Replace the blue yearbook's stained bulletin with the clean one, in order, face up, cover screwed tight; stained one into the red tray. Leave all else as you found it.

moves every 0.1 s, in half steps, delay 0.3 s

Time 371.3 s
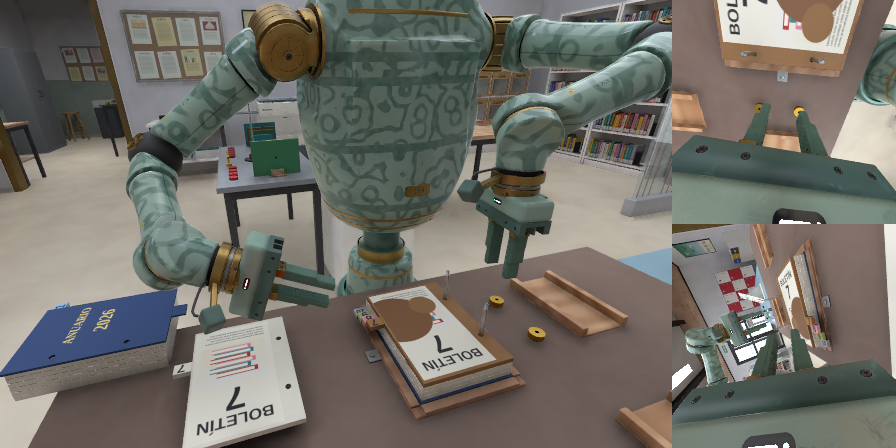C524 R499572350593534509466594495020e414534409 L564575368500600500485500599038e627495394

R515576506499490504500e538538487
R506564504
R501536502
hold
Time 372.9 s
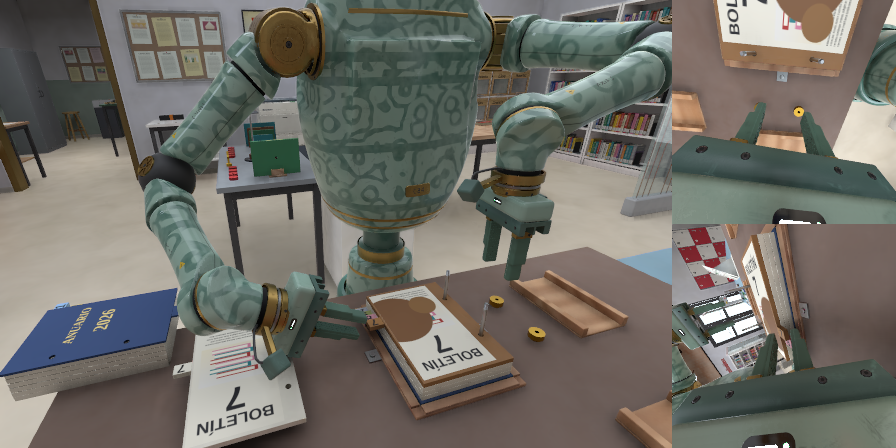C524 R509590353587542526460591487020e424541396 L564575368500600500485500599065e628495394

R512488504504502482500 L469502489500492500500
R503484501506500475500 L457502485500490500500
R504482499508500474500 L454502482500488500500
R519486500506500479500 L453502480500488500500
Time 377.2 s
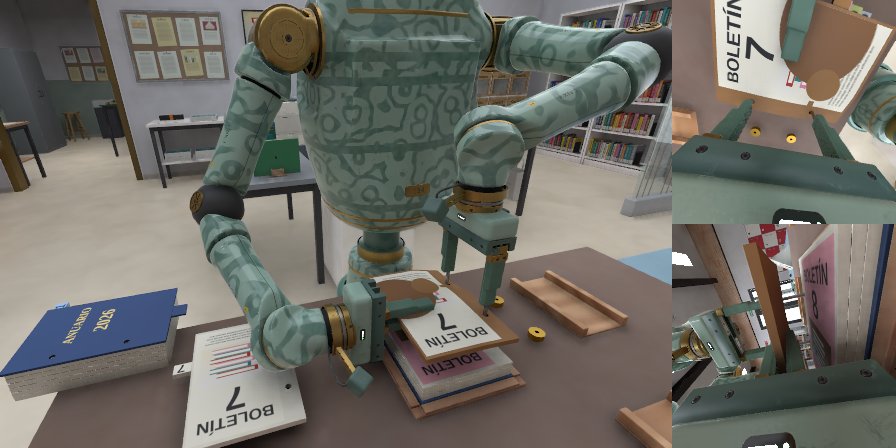C524 R534582353596501528499600498008e445555394 L548578361499600501471499596085e612499388

R500502500
R501506502499500503500 L501502502499500498500
R501508502
R501508502499500504500
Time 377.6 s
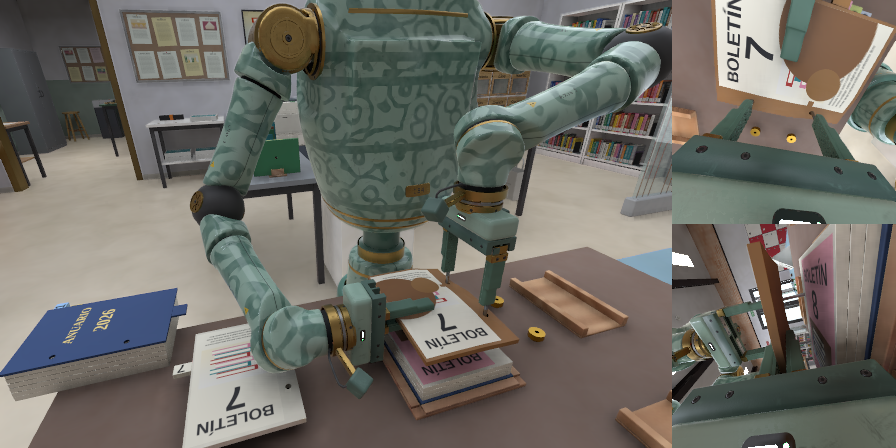C524 R534582352596501528500600498008e445555394 L548578361499600500471499596085e612499388

R501504502
hold
hold
hold
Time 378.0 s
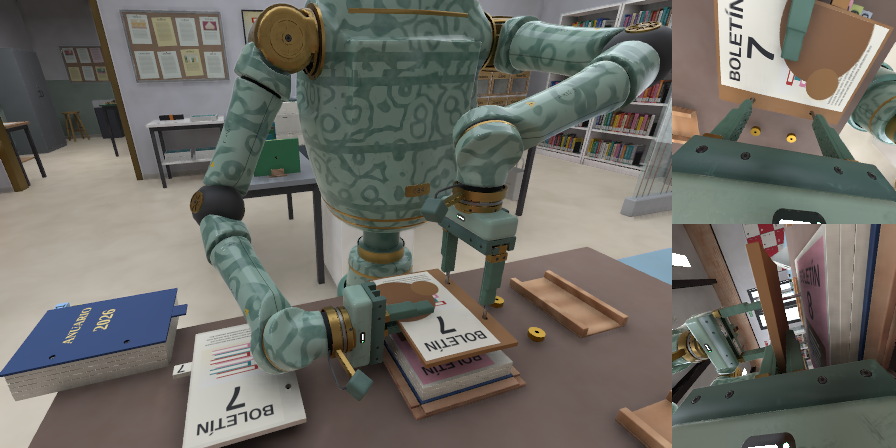C524 R534583352596502528498600498008e445555394 L548578361500600500471500596085e611498388

hold
hold
hold
hold
R503498501
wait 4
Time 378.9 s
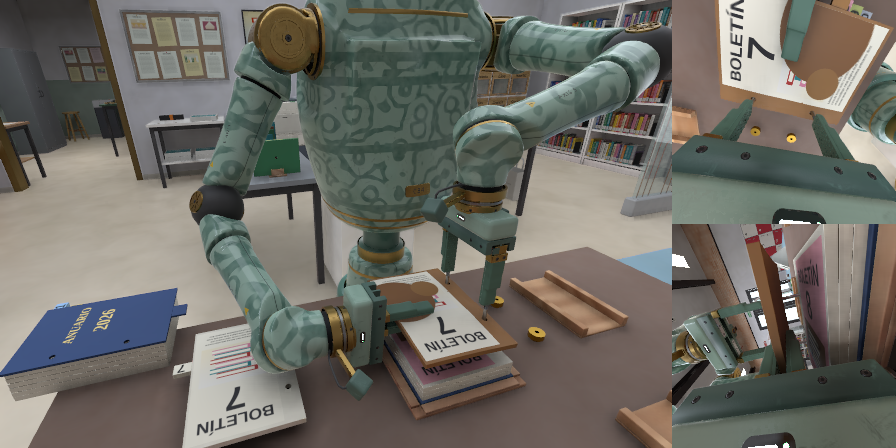C524 R534583353596503529497600498008e445555394 L548578361500600501471500596085e611498388

R501498502
R501496502499500498500
R500490500501500496500
R500488500501500496500
R500486500501500496500
R501488502501500496500
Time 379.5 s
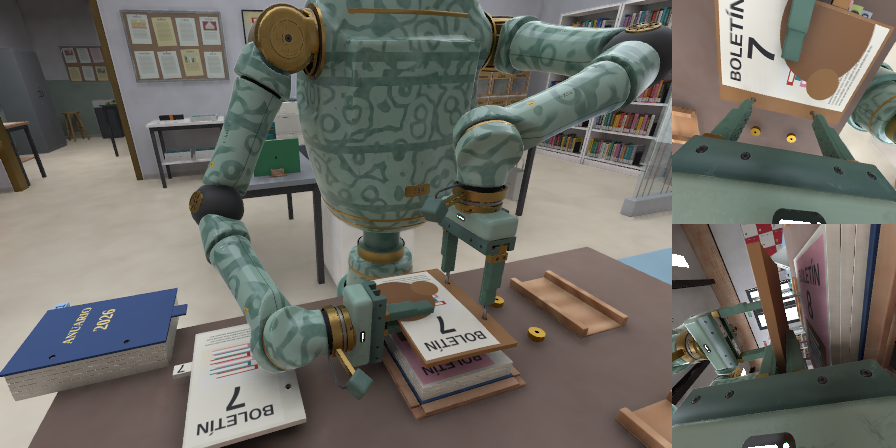C524 R534583353596503529498600498008e445555394 L548578361500600501471500596085e611498388

R501488502
R501488502
R501488502
R500490500
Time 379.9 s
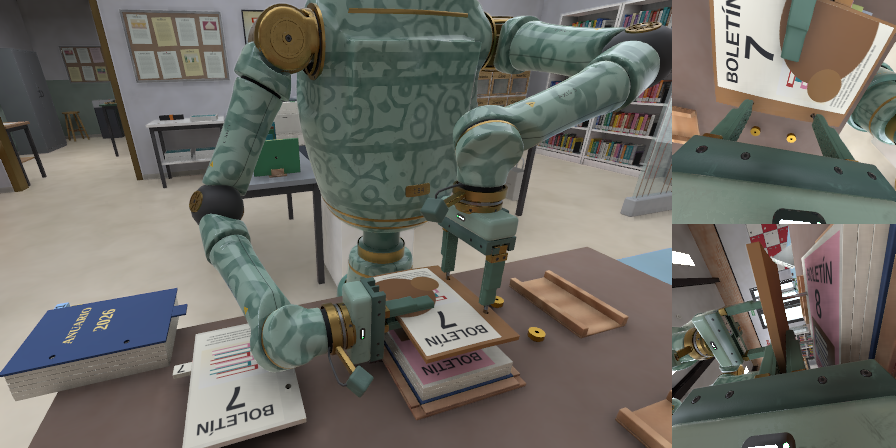C524 R534580353596500529501600498008e445555394 L548578361500600500471500596085e611498388

hold
hold
hold
L508494506498504501500
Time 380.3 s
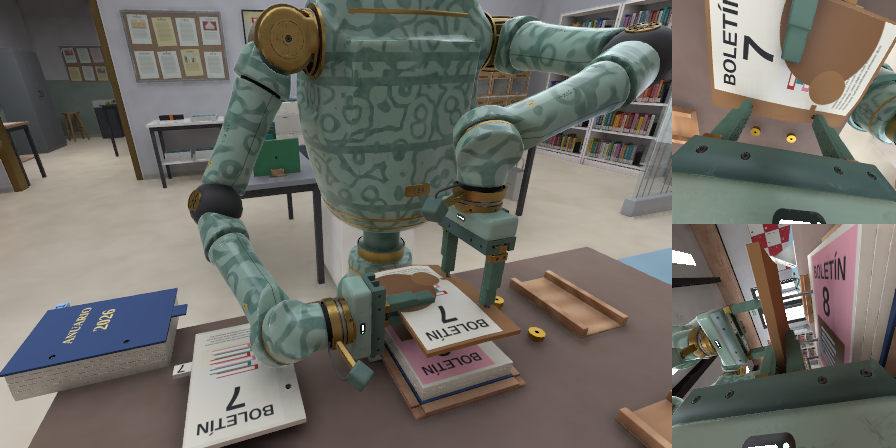C524 R534578353596499529501600499008e444555394 L548578361500600500471500596085e611498388

L520486510498506501500
L544484519500512500500
R501498502 L564490527499516498460
R501492502 L568494528499516498460
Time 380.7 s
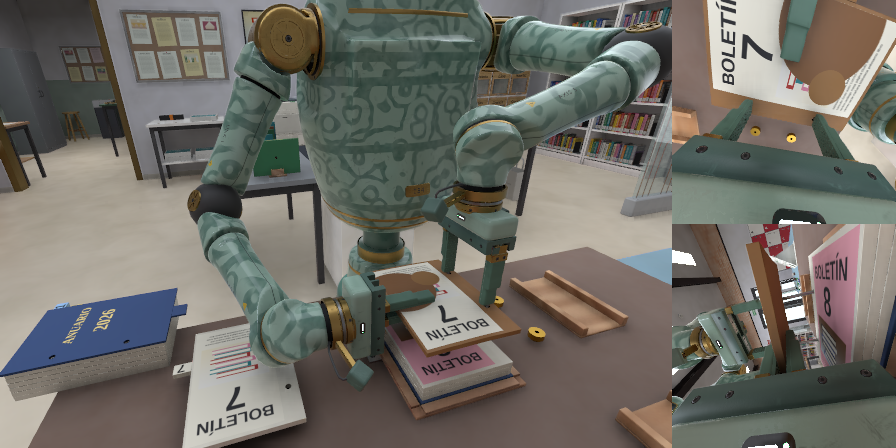C524 R534578353596499529501600499008e444555394 L549578362500600500472500596085e612498388

R501486502 L556496523500514500462
R498482501 L532496515
R498478501
R500474500
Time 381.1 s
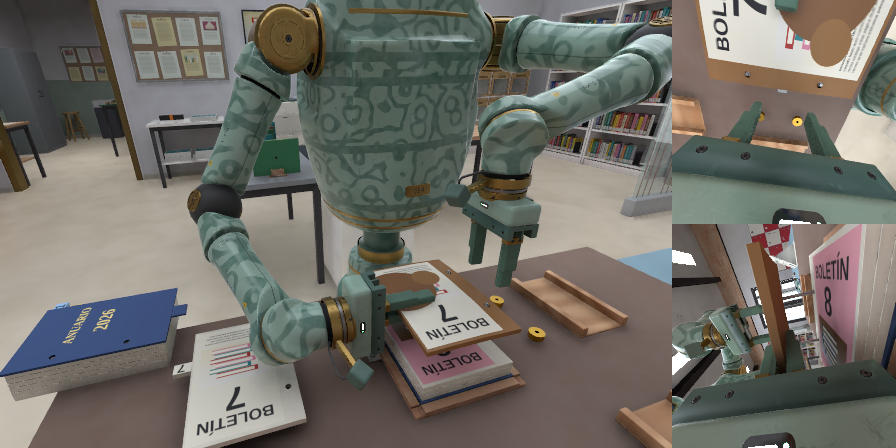C524 R534577353596499529501600498008e444554395 L560576366500600499481501598046e624496392

R500472500
R500482500
R500492500
hold
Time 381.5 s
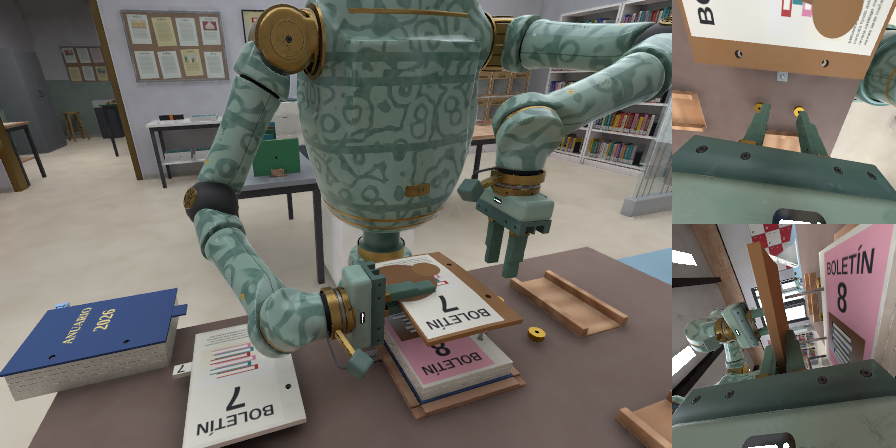C524 R534573353596499529501600498008e442554395 L564575368500600500485500599038e628496394

L500500500500502500500
hold
hold
hold
